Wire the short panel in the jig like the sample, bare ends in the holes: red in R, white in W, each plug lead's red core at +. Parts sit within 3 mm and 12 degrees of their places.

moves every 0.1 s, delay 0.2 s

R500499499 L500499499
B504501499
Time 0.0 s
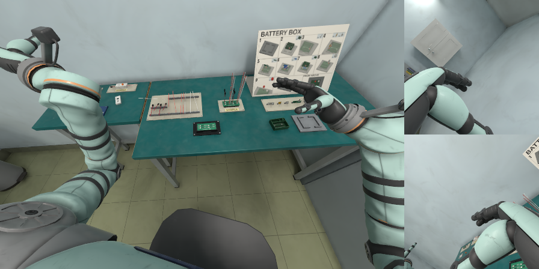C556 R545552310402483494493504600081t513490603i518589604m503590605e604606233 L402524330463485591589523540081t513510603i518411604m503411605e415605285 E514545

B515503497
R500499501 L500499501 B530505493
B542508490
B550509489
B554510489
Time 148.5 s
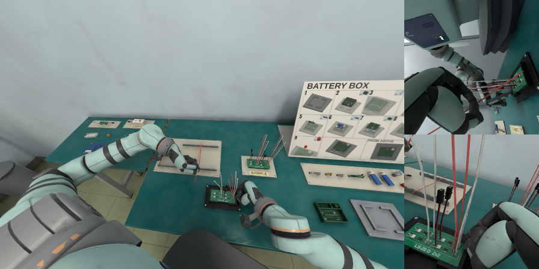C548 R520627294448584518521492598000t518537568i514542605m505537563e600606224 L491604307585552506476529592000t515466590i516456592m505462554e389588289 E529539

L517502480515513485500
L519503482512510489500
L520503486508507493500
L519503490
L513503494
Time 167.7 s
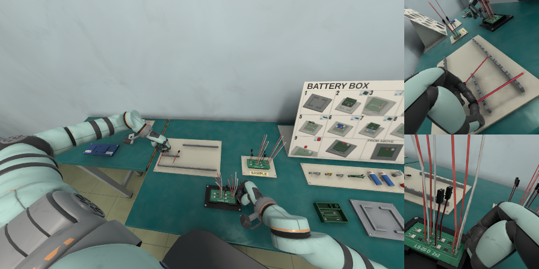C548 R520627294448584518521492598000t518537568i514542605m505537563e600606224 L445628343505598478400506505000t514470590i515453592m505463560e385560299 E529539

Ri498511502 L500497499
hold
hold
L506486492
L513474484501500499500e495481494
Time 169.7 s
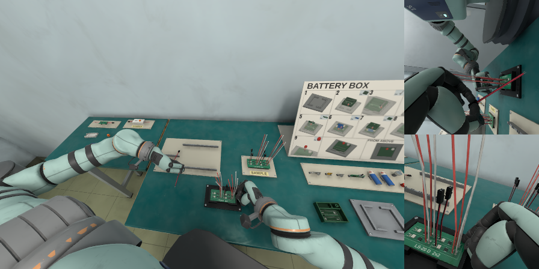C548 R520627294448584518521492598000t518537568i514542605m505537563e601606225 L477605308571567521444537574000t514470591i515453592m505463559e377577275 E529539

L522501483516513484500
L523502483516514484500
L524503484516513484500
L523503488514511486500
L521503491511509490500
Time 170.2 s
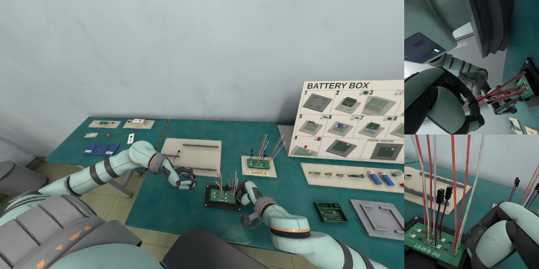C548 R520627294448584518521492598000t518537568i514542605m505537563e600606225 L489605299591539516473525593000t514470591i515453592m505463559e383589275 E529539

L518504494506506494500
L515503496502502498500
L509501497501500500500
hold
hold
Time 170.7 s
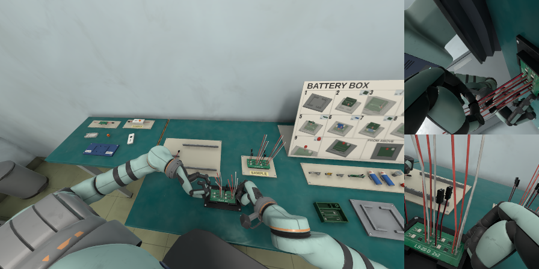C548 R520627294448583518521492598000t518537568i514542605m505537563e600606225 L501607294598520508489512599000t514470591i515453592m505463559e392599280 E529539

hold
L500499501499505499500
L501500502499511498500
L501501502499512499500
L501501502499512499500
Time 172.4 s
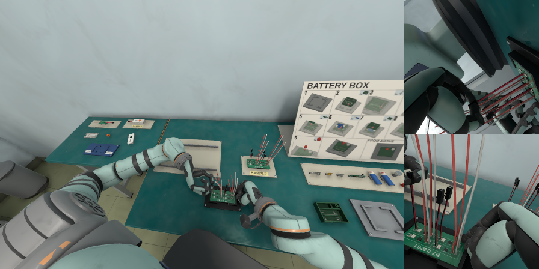C548 R520627294448583518521492598000t518537568i514542605m505537563e600606224 L501609295597517480518513597000t514470591i515453592m505463559e400599293 E529539

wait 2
Lt501499500i500501500
Lt501500500i500501500
Lt500501500i500499500
Lt500502500i500498500
Lt500503500i500497500
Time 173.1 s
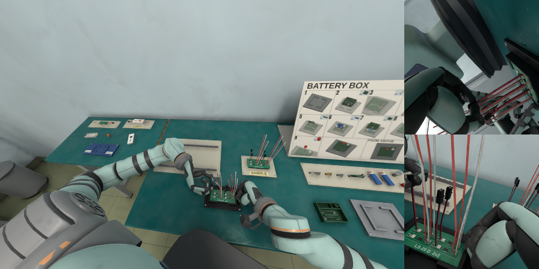C548 R520627294448583518521492598000t518537568i514542605m505537563e600606224 L501610295597517480518513597000t514470591i515453593m505463559e400599293 E529539

Lt500503500i500497500
Li499497500m500500501
Li499498499m500500502
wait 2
L494498502499499501500m500500501
L482498506498498503500
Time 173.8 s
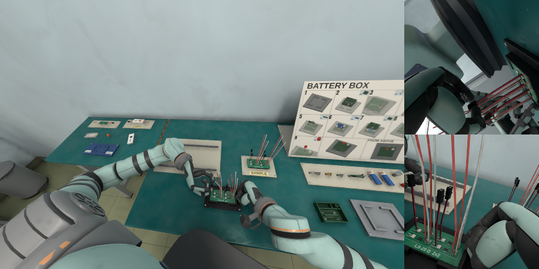C548 R520627294448583518521492598000t518537568i514542605m505537563e600606224 L501610295597517480518513597005t514474591i515448592m505463561e400599293 E529539

L475497510495496507500e483487492
L474496515490492514500
L477497517488489518500
L480497517487488519500
L483497517487488519500
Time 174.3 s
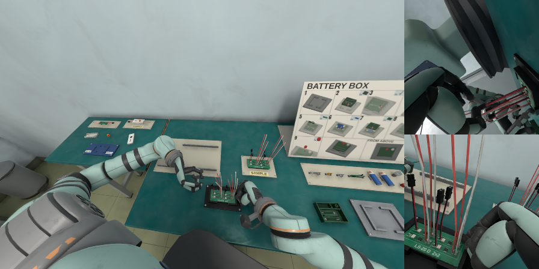C548 R520627294448583518521492598000t518537568i514542605m505537563e600606224 L492610300595527485508524597006t514474591i515448592m505463562e393594290 E529539

L485498518487488519500
L486498518487488519500
Ri499511502 L487498518487488519500
Ri499511502 L488499519487488519500
Ri499511502 L489499519487488519500
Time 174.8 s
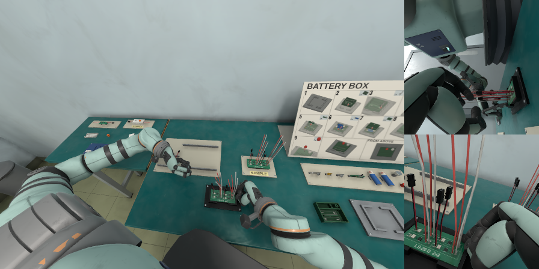C548 R520627294448583518521492598000t518537568i514542605m505537563e600606225 L481610310581558495474544586006t514474591i515448592m505463562e386582290 E529539

Ri498511501 L490499518487488519500
L491500518487488519500
L492501519487488519500
L492502519486488519500
L492502519487488519500
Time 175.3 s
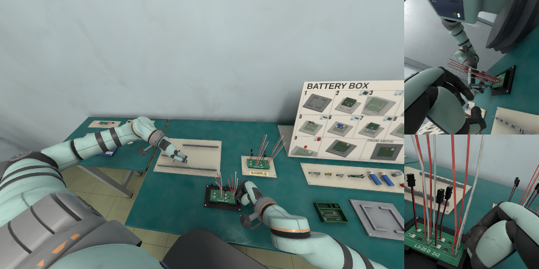C548 R520627294448584518521492598000t518537568i514542605m505537563e600606224 L474611321556582493439547564006t514474591i515448592m505463562e384570295 E529539

L493503519487488520500
L493504520487488520500
L494504520487488519500
L495506519487488519500
L495508519487489519500
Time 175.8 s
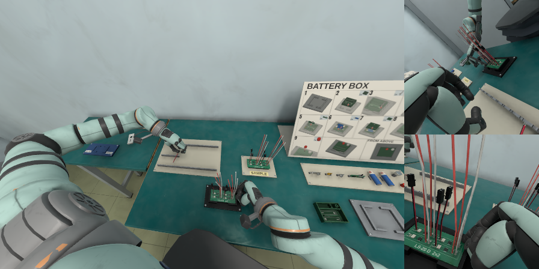C548 R520627294448584518521492598000t518537568i514542605m505537563e600606224 L469614332526594479412532536006t514474591i515448592m505463562e388562303 E529539

L496509518489490518500
L497509515491491516500
L498508512493493512500
L499507508495495508500
L500504504497497505500
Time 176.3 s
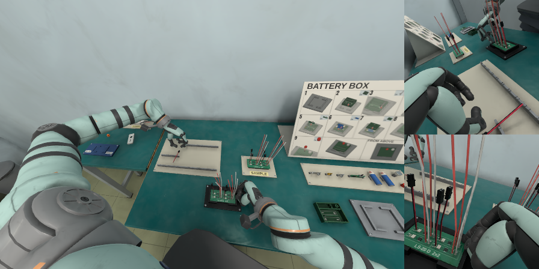C548 R520627294448584518521492598000t518537568i514542605m505537563e600606224 L465619342500591459401505512006t514474591i515448592m505463562e396563312 E529539

hold
hold
hold
L497505499499499499500
L493512499498499499500
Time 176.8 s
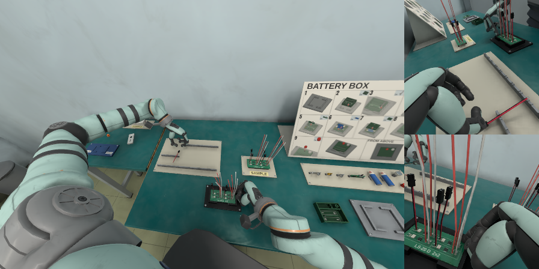C548 R520627294448584518521492598000t518537568i514542605m505537563e600606224 L465621344495589454400497507006t514474591i515448592m505463562e399565314 E529539

L493515499497500498500
L495516500496500498500
L497514499
L499511499
L500507499
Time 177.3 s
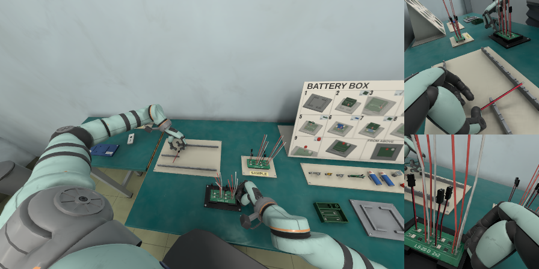C548 R520627294448584518521492598000t518537568i514542605m505537563e600606224 L462629344498586449400500506006t514474591i515448592m505463562e400569314 E529539

L500504499
L500502499
hold
L501499499
Lt501499499
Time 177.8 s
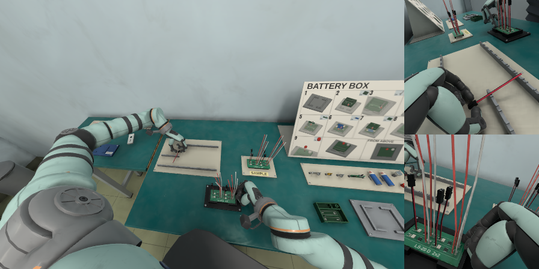C548 R520627294448584518521492598000t518537568i514542605m505537563e600606224 L462632344497586449400500506005t514474591i515448592m505463562e401571314 E529539

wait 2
Lt500496500i501505500
hold
Li501505500
Lt500497500i501505500
Lt500501499i500501499
Lt500500499m500500499
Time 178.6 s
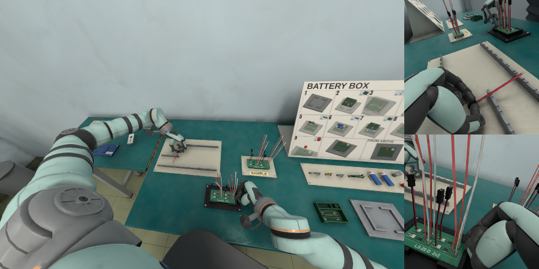C548 R520627294448584518521492598000t518537568i514542605m505537563e600606224 L462633344497586449400500506000t515470590i516452592m505463562e401571314 E529539

L500497500m500500498
L500493500t500498500i500502500
L501487499i500502500m500500498
L501481499500499500500
L500483499
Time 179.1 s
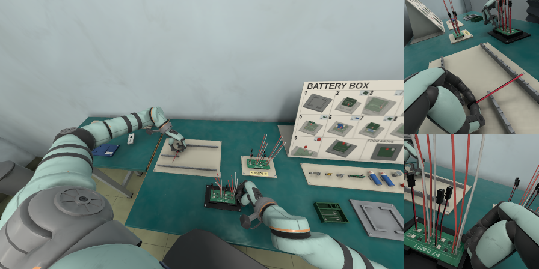C548 R520627294448584518521492598000t518537568i514542605m505537563e600606224 L462631344497586450400500506000t515470590i516453592m506463560e401570314 E529539

L500491499
hold
hold
hold
L502487493503502497500
L505477487507505493500
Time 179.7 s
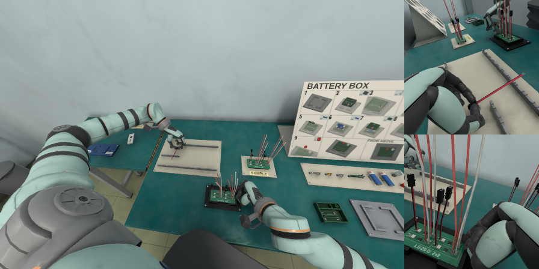C548 R520627294448584518521492598000t518537568i514542605m505537563e600606224 L462626344498586449400500505000t515470591i515453592m506463559e399567313 E529539

L506475482512507488500e482488485
L507477478516510484500e479487481
L508480475518511483500e481487481
L509483475518511483500
L509486475518511482500
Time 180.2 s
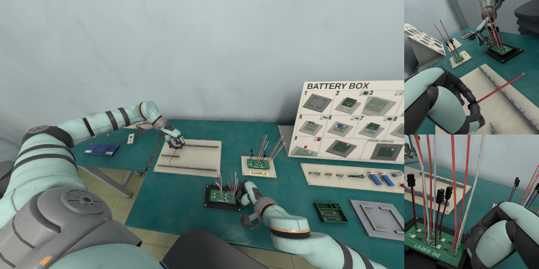C548 R520627294448583518521492598000t518537568i514542605m505537563e600607224 L465615336511594469404517520000t515470591i515453592m506463559e389559305 E529539

L510489474518511482500
L510490474518511483500
L510491475518511483500e488511480
L511493475518511482500
L511494475518511482500
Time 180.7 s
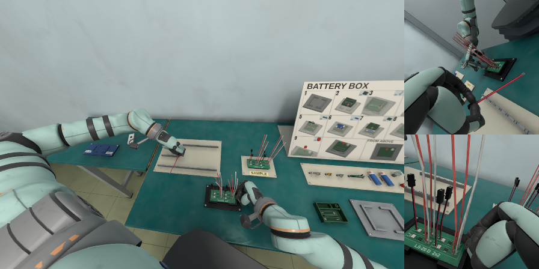C548 R520627294448584518521492598000t518537568i514542605m505537563e600606224 L471609324535593495418534546000t515470591i515453592m506463559e383556297 E529539

L512495475518511483500
L513496475518511483500
L514497475518511483500
L515498476518511483500
L516499477518511483500
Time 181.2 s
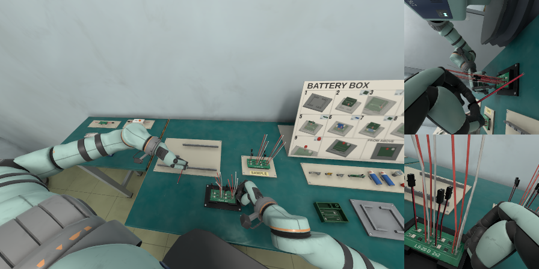C548 R520627294448584518521492598000t518537568i514542605m505537563e600606225 L478606311565574515443536574000t515470591i515453592m506463559e378568285 E529539

L517500477518511483500
L520501477518511483500
L522502479518511483500
L523503482515509487500
L523504486510506491500
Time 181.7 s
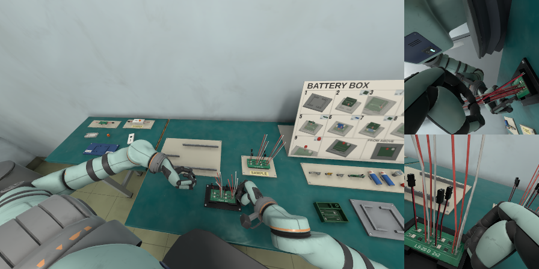C548 R520627294448584518521492598000t518537568i514542605m505537563e600606225 L488605299589542519470521593000t515470591i515453592m506463559e381583278 E529539

L521504491505503495500
L518503495
L510501498
hold
hold
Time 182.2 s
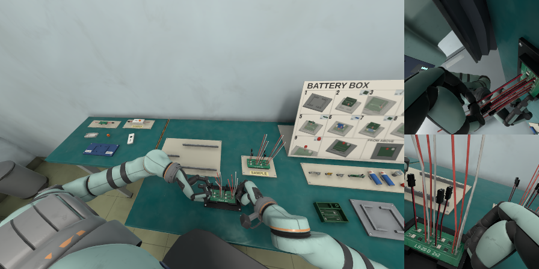C548 R520627294448584518521492598000t518537568i514542605m505537563e600606225 L501607292596524516482508598000t515470591i515453592m506463559e389594281 E529539

hold
L500499499
L500499499500504500500
L500500500500510499500
Ri499510501 L500501500500514498500
Ri499510501 L500501500499515498500
